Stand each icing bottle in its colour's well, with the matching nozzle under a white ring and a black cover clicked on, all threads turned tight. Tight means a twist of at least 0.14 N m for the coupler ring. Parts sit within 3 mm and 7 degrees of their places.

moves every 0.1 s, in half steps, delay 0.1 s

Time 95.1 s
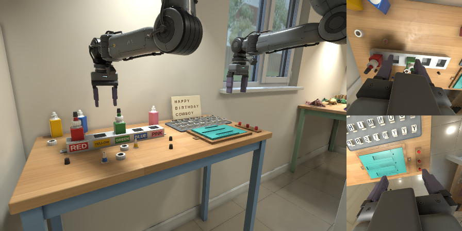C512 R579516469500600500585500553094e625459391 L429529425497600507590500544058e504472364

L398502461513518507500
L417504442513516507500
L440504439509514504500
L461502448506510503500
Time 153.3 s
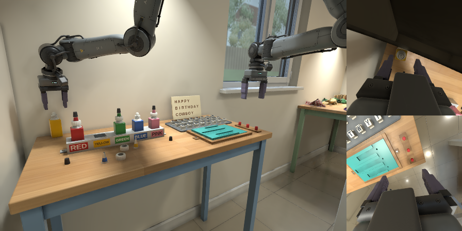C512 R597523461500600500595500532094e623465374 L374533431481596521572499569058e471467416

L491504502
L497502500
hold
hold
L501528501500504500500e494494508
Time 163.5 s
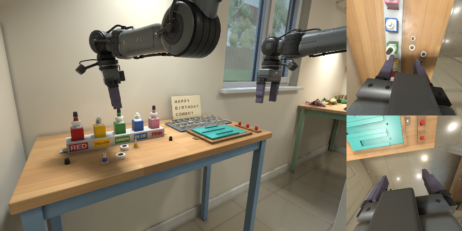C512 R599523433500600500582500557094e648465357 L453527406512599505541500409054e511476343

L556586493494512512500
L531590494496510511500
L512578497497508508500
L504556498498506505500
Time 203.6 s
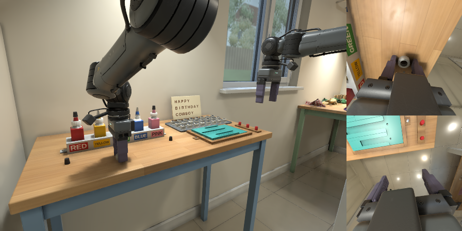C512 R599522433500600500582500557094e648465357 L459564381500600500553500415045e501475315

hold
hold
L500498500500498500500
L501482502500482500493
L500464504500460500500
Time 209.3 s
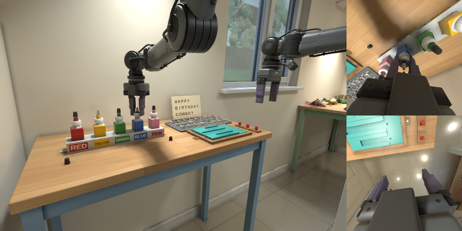C512 R599522433500600500582500557094e648465357 L463539429500600500403500522030e511472358

L500502500501558502500
L502502499500584500500
L502502499500600500500
L502502499500608500500
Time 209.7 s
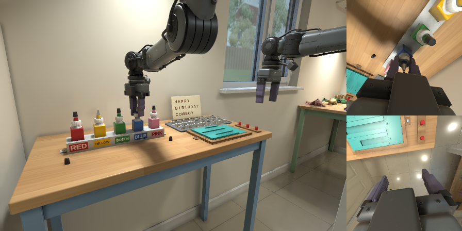C512 R599523433500600500582500557094e648465357 L463539429500600500420500559030e511473355

L502502499500608500500
L502502499500608500500
L502502499500608500500
L502502499499608498500
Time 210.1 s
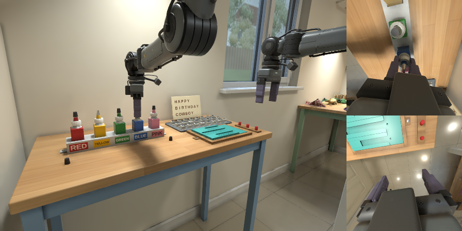C512 R599523433500600500582500557094e648465357 L464539428499600500490500600030e509474351

L500502500499608498500
L500502500502608499500
L502502499502608499500
L502502499500608500500
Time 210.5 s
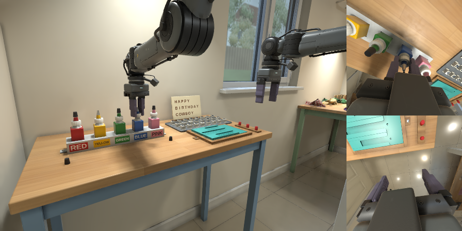C512 R599523433500600500582500557094e648465357 L463539428500600500568500573030e507474350

L502502499500608500500
L502502499500608500500
L500502500500608500500
L500502500499608498500e462486514
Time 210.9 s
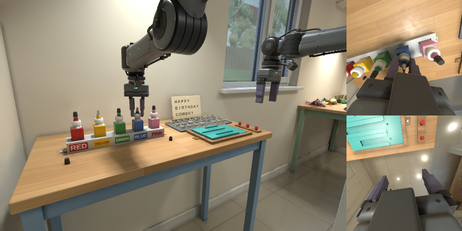C512 R599523433500600500582500557094e648465357 L463539428499600500600501498030e503473350

L500502500500608500500
L500502500500608500500
L502502499500608500500
L502502499500608500504
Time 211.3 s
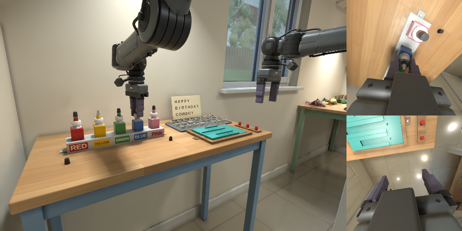C512 R599523433500600500582500557094e648465357 L463540428500600500565500424030e495469353

L500502500500608500500
L500502500500608500500
L502502499500608500500
L502502499500608500500e466478503
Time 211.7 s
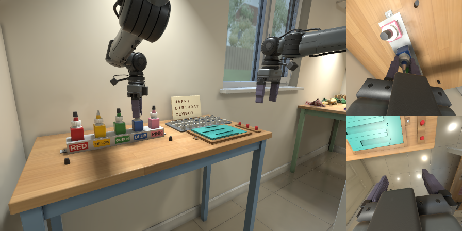C512 R599522433500600500582500557094e648465357 L463540428500600500487500401029e484464355

L500502500500608500500
L503502501500608500500
L502502499500608500500
L502502499500608500500e478480504
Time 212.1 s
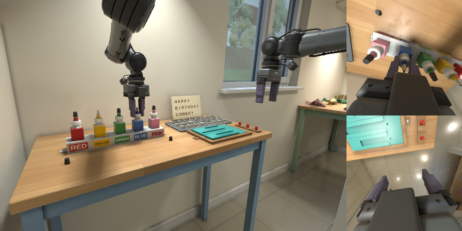C512 R599523433500600500582500557094e648465357 L463540428500600500417500444030e476458356

L503502501500608500500
L503502501500608500500
L503502501500606500500
L502502499500596500500
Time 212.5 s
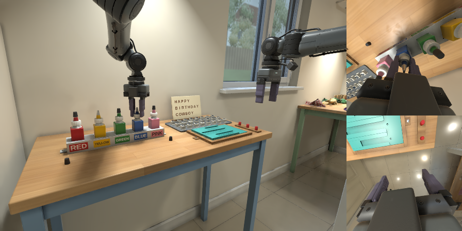C512 R599523433500600500582500557094e648465357 L463540429500600500403500524030e471453357

L503502501500580500500
L503502501500558500500
L502502499500538500500e485482505
L502502499500520500500
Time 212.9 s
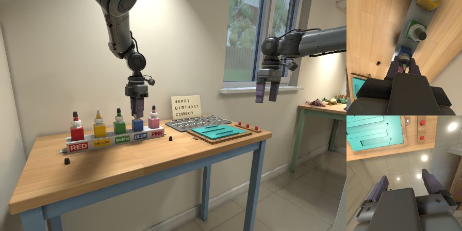C512 R599523433500600500582500557094e648465357 L463540429500600500435500576030e467449358

hold
hold
L502500499500500500500
hold
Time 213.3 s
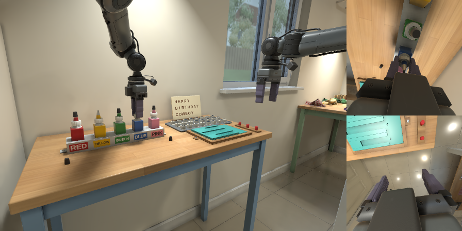C512 R599522433500600500582500557094e648465357 L463540428500600500442500581030e465448358

hold
hold
L500500500500500500510
hold
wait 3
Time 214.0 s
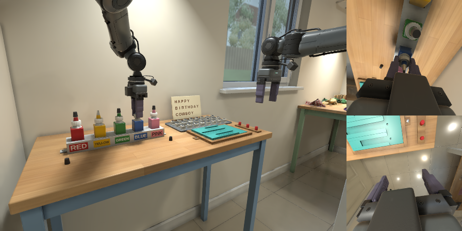C512 R599522433500600500582500557094e648465357 L463540428499600500442499581030e465448358

hold
L500500500499498498500
L501500502499474498500e497494504
L501500502500446500500
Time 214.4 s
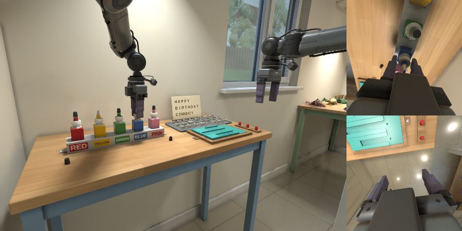C512 R599522433500600500582500557094e648465357 L463540428500600500441500581040e465448358

L498500501500420500500
L500502500500400500500
L500500500500392500500
L502500499500390500500
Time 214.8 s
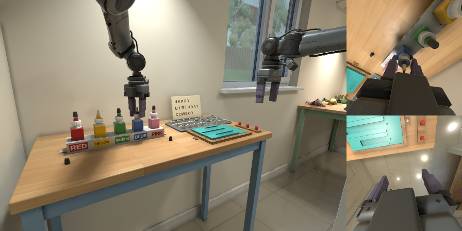C512 R599522433500600500582500557094e648465357 L463540429500600500406500535040e467449358

L500500500500388500500
L500500500500388500500
L500500500500388500500
L501500502498390501500e533528495
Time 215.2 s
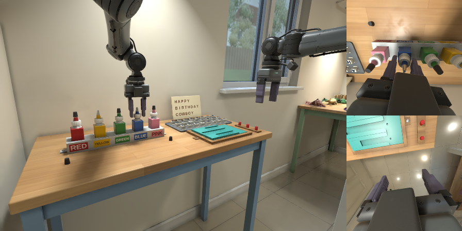C512 R599522433500600500582500557094e649465357 L463540429500600500412501452040e471454357

L500500500498390501500
L502502499500390500500
L498500501501388502500e537526493
L500500500500388500500
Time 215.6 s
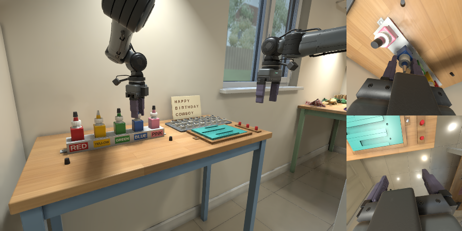C512 R599522433500600500582500557094e649465357 L464540429500600500479500402040e477459356

L503502501500390500500
L500500500498390501500
L500500500500390500500
L500500500501390502500
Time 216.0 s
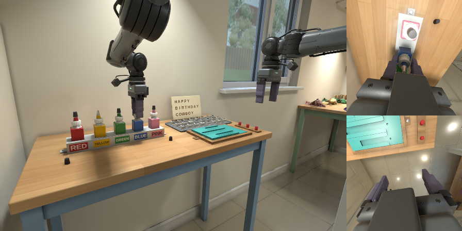C512 R599523433500600500582500557094e649465357 L463540429500600500561500421040e486465355

L500500500500388500500
L500500500500388500500
L500500500500390500500
L500500500500390500500
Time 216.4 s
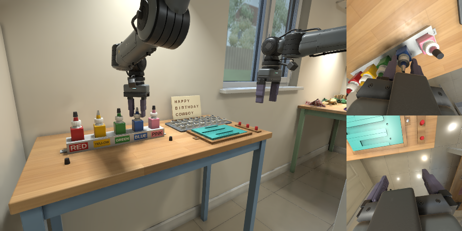C512 R599522433500600500582500557094e649465357 L463540429501600500600499495040e496470353

L501500502499390503500
L500500500499392503500
L500500500500390500500
L498500501500390500500
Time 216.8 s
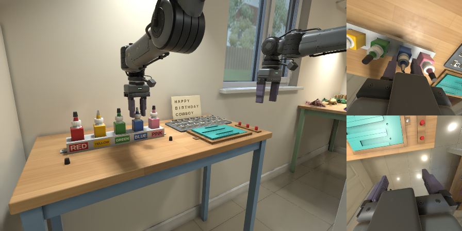C512 R599522433500600500582500557094e649465357 L464540429500600500569500572040e504473351

L499500503501390502500
L501500502501390502500
L501500497500402500500
L499500498500418500500
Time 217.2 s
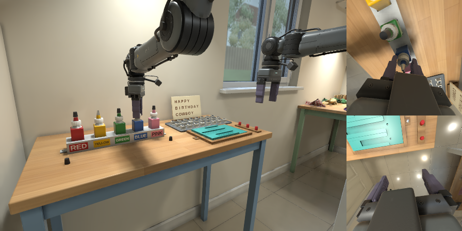C512 R599522433500600500582500557094e649465357 L464540429500600500490500599040e508474351

L498500501500438500500
L499500503500458500500
L500500500498478501500
L500500500
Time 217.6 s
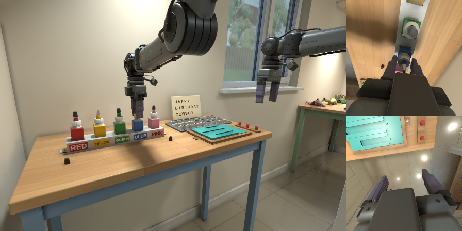C512 R599522433500600500582500557094e649465357 L463540429501600500443500582040e510473352

hold
hold
L500500500500502500484
hold
hold
